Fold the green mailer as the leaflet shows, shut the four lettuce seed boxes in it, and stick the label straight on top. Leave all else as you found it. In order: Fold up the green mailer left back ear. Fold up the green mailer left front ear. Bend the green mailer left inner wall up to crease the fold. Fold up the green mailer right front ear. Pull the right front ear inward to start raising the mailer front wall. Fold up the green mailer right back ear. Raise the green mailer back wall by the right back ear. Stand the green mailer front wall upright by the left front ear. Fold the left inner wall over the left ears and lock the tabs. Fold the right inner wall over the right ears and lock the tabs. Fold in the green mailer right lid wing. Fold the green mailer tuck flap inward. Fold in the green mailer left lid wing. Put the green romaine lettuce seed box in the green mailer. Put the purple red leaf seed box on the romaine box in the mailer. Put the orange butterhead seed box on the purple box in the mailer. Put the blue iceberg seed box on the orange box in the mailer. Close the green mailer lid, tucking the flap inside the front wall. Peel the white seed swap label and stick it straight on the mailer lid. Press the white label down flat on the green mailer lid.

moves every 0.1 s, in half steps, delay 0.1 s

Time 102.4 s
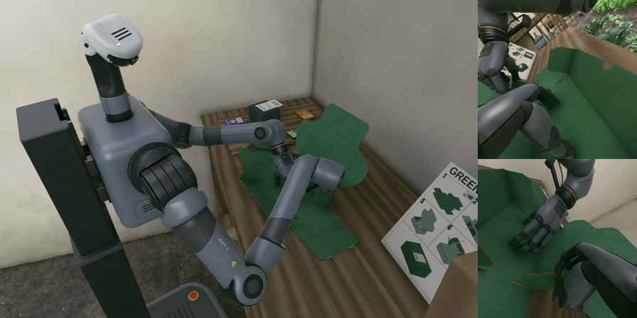C535 R560681455532593517490486598000t515537607i524550609m506544564r487542557e493670364 L530695473501600499453502588083t517503624i528404625m506402625r483403621e436658518

Lt499495501
R497518494e488508501
R487522485500504498500 Lm500503501
R476528478502504496500 Lm500503501
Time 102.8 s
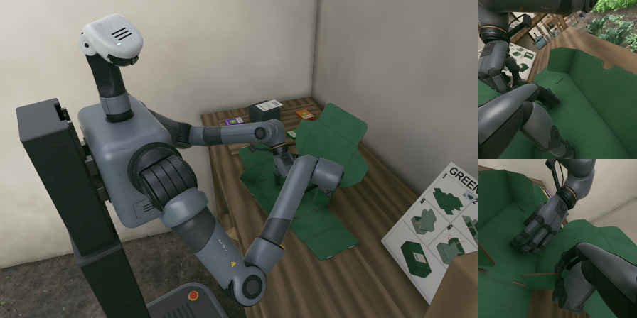C535 R559681454533593517490486598000t515537607i524550609m506544564r487542557e490671364 L530695473501600498453502588083t517503624i528404625m506402625r483403621e436659518

R470534479503502494500 Lt500498500m500502500
R476536484503502492500t505508497i499490493m500501499r500501500 L498508504500502502500t500496500i500502500m500502500
R489528491 L492484505500506502500t500493501i500504501m500503500
L490466505498510500500t501492501i500504501
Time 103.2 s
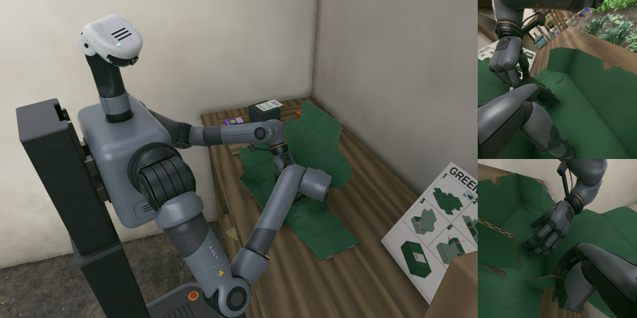C535 R553684451539590519491483598000t515536607i524550608m506545564r486542557e481673359 L529694473501600499454501589080t516501624i528405625m506403625r483403621e436658519

R504518500 L496472504t500504500i500498500m500499500
Lt500506499m500499500
Lt500506499
hold
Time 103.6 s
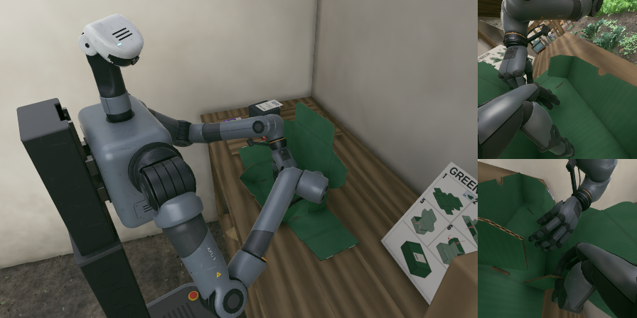C535 R553684451539590519491483598000t515536607i524550608m506545563r486543557e481673359 L528690474501600498457502590080t517501624i528405625m506404625r483403621e436657520

hold
hold
L506502499
L506504499
hold
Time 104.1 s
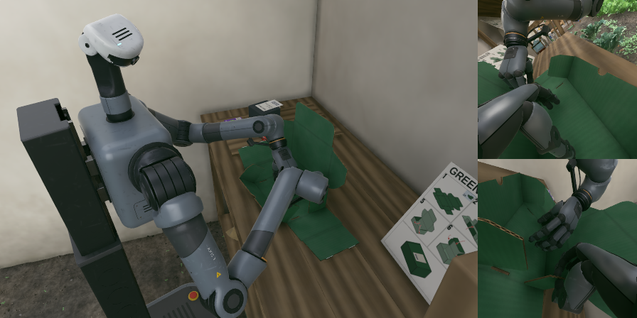C535 R553684451539590519491483598000t515536607i524550608m506545563r486543557e481673359 L529690474501600498457502590083t517503624i528404625m506404625r483403621e436657520

L502502502
Rt506509497
Rt506510496i499489493 L502498502t500499500i500501500m500501500r500502500
Rt507516493i499484489m500500501 L499464508t500494500i499506500m500507500r501508500
Rt507519491i499482486 L494418517502500502500t500489500i499511500m500512500r501512500
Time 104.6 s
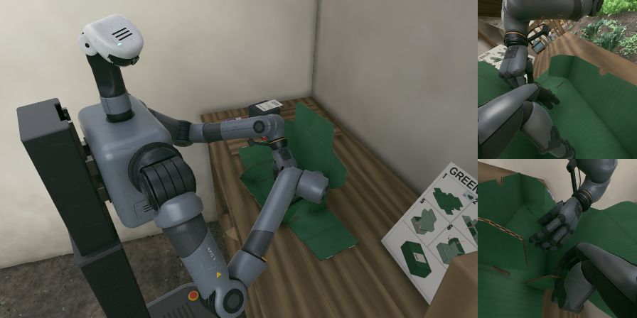C535 R553684451539590519491483598000t516536607i524550608m506545563r486543557e481673359 L529690474501600498457502590082t517503624i528404625m506404625r483404621e436657520

Rt507519490 L484394524t500490500i499511500m500512500r501512500
Ri499482485 L472396527502498500500t500490500i499510500m500512500r501512500
Rm500500499 L445424531504498498500t500490500i499511500m500512500r501512500
L413458536506500495500t500491500i499511500m500512500r501512500
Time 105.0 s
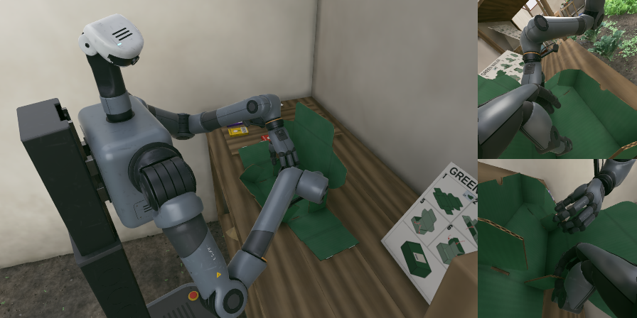C535 R553684451539590519491483598000t515536607i524550608m506545564r486543557e481673359 L523667479502600500456501590054t517489624i527419625m506420625r484420621e434652527

L397492534507500489500t500491500i499511500m500505500r500505500
L398518529510500483500t500490500i499506500m500506500r500505500
L427546515512502479500t500499499i500503499m500502499
L462570500514502475500t501489498i499509498m500507499r500503500
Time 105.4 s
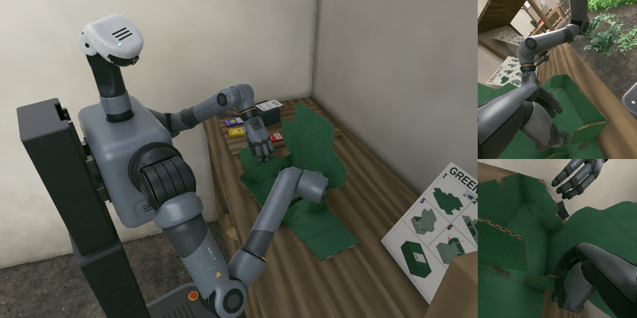C535 R553684451539590519490483598000t515536607i524550608m506545563r486543557e481673359 L502666486513599506456500590032t517478624i526431625m506430625r485430621e410657533

R508516497 L483572492514500475500t500497500i500501500m500502500e424532479
L491556493510500479500t500492499i500503500m500501500
L496532496507500487500t500501501i500497501
L500514500m500499500
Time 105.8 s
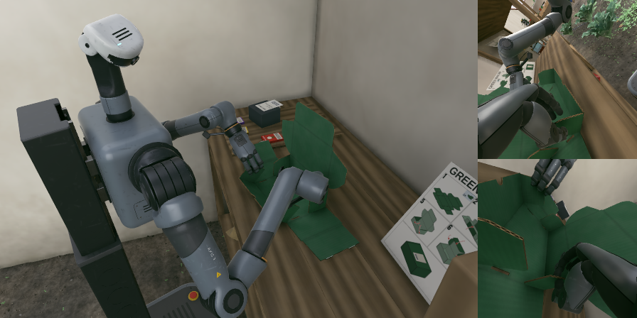C535 R553684451539590519491483598000t515536607i524550608m506545563r486543557e481673359 L499679485530594515456500590022t517472623i525435624m506433624r485432621e397662529

hold
Lt500501500i500499500
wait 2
Rt508519490
hold
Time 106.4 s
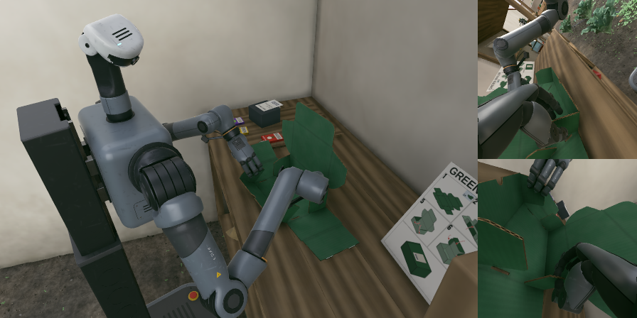C535 R553684451539590519491483598000t515536607i524550608m506545563r486543557e481673359 L499680485530594516456500590026t517474624i525432625m506432624r485432621e397662529

hold
Lt500495500i500505500m500504500r500504500
Li499506500r500505500
Lt500495500i499506500m500505500r500505500
Lt500495500i499506500m500505500r500505500
Lt500496500i499506500m500504500r500505500
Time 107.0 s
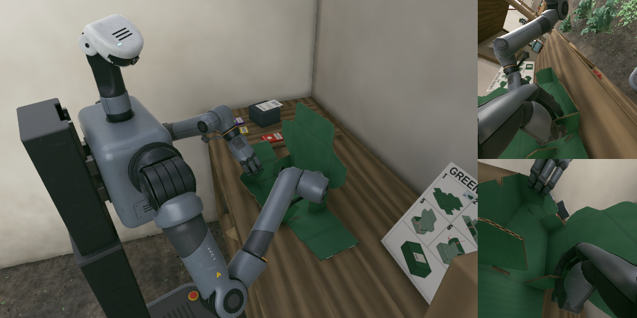C535 R553684451539590519490483598000t515536607i524550608m506545563r486543557e481673359 L499680485530594515456500590014t517468624i525439625m506438624r486437621e397662529

Lt500496500i499506500m500505500r500505500
Lt500495500i499507500m500505500r500505500
Lt500495500m500505500r500505500
Lt500495500i500504499m500505500r500505500
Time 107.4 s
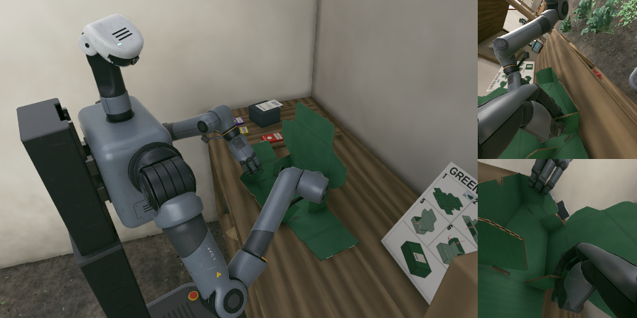C535 R553684451539590519490483598000t515536607i524550608m506545563r486543557e481673359 L499680485530594515456500590002t517464624i524447626m506444624r487443621e397662529

Lt500500499m500505500r500500499
Lt500494498i500504499m500500499r500501499
Lt501489496i499506498m500500499
Lt502484495i499509497m500501499
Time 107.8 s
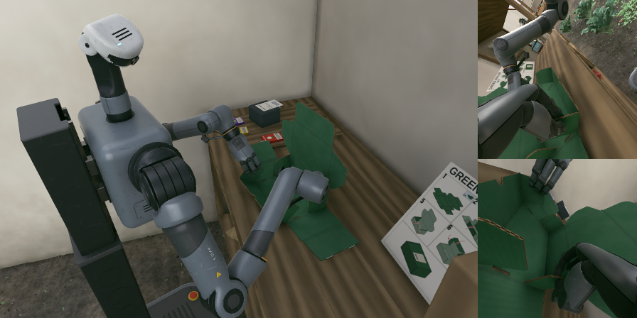C535 R553684451539590519490483598000t515536607i524550608m506545563r486543557e481673359 L499680485530594516456499590000t517464624i524448625m506446624r487444621e397662529

Lm500502499
Rt509519490i499481485 Lr500502499
hold
hold
L514502505495502511500
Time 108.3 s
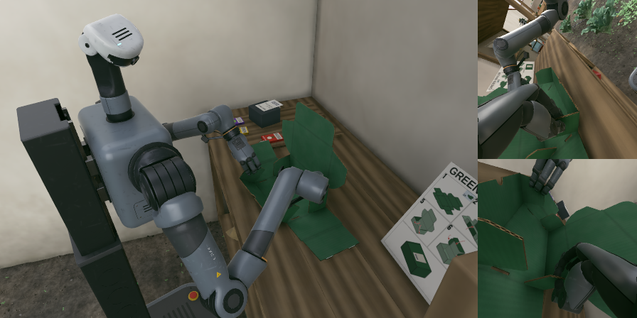C535 R553684451539590519490483598000t516536607i524550608m506545563r486543557e481673359 L499680485530594515456499590000t517462624i524449625m506446624r487444621e397662529

L527504512490502519500
L536506517486500527500
L540510520485498532500
L542514522485500534500
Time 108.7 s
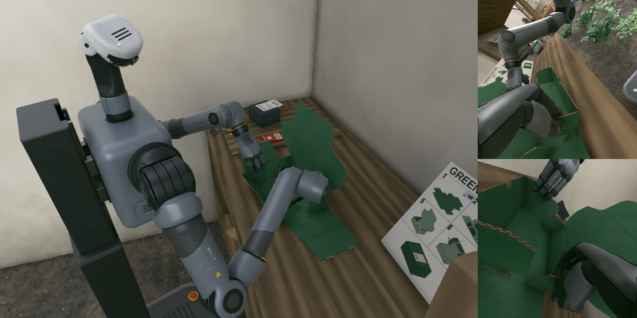C535 R553685451539590519491483598000t516536607i524550609m506545563r486543557e481673359 L504679488514599506457500590000t517462623i524449625m506446624r487444621e409659531

L542518522485500534500
L536522519487498529500
L527522514488498523500
L515518509493500513500
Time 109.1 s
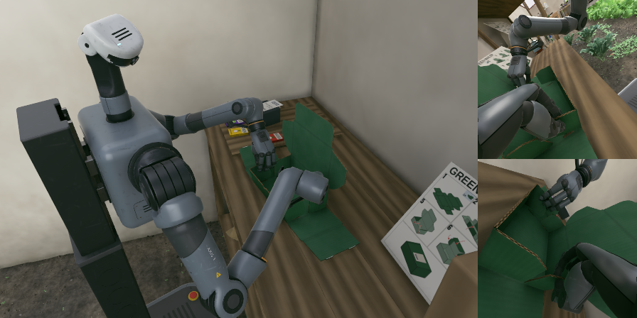C535 R553685451539590519491483598000t516536607i524550609m506545563r486543557e481673359 L510681491493600496457500590000t517462623i524449625m506446624r487444621e422656530

hold
L502514502500500502500
hold
hold
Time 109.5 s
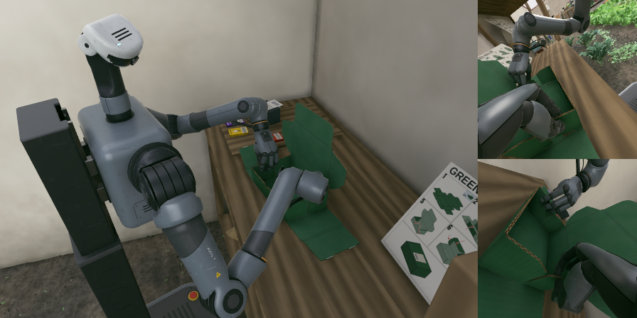C535 R553685451539590519491483598000t516536607i524550609m506545563r486543557e481673359 L511681491491599495457500590000t517462623i524449625m506446624r487444621e423655530

R506516499503498488500t510520489i499481484 L506516503500502502500
R506516497507496471500 L511518505498502504500
R506516497509494465500 L509518505498502504500
R508514499509492465500
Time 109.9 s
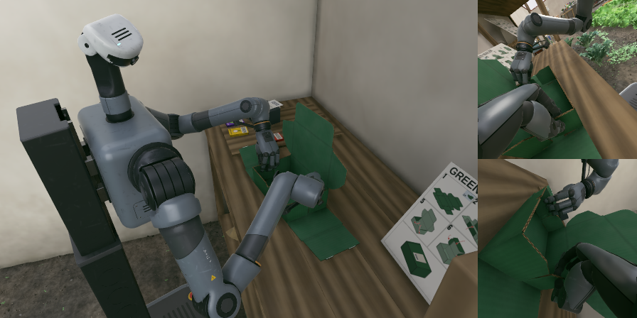C535 R553684451553581525484480597000t516536607i524550609m506545563r486543557e475674355 L512682492489599494458500591000t517462623i524448625m506446624r487444621e425655530

R508514499509492463500
R508514499508494461500
R508514499506496461500
R508514499507496463500
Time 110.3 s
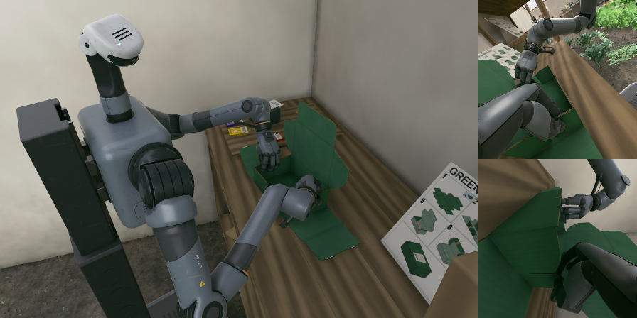C535 R553684451569564533474479594000t517536607i524550609m506545563r486543557e469674352 L512682492489599494458500591000t517462623i524448625m506446624r487444621e425655530

R508514497507496465500
R508514497505496465500e480494482 Lt503488496
R508514497505498467500
R508512499505498471500
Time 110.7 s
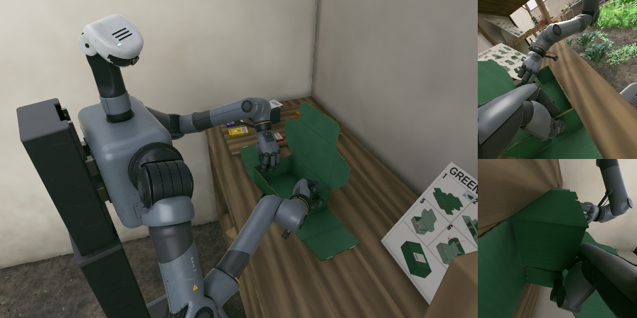C535 R554683451582543539466482592000t518536607i524550609m506545563r486543557e464672347 L512682492489599494458500591000t517462623i524448625m506446624r487444621e425655530

R508512499504498476500
R508512497502500482500
R506512497
hold
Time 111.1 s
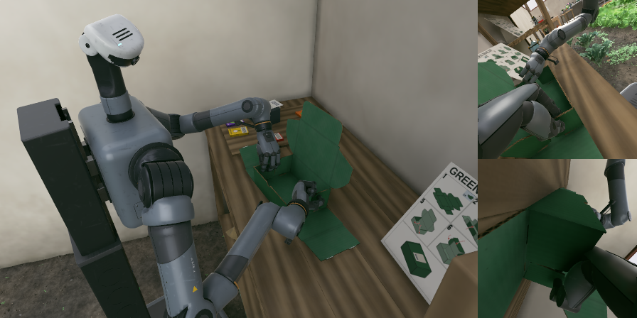C535 R554683451586530541462484591000t518537607i524550609m506545563r486543557e464670344 L513682492489599494458500591000t517462623i524448625m506446624r487444621e425655530

Rt507519490i499480483
hold
Lt502491497i499507497m500501499
Lt501497499i500502499m500501500r500501500
Lt500501500i500499500m500499500r500499500
